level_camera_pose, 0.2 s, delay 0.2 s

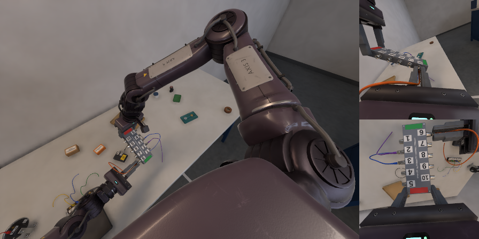R -245 533 357, -39 92 3, -56 -21 -80, 60. L -201 619 229, 56 21 80, 66 47 -58, 7. Camera 846, 0 78 63, 100 0 0
R439633339461592503444479420060 L450655307556521580566547442007

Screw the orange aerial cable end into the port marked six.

R439633339462592503444479420050 L450655307556521580566547442022
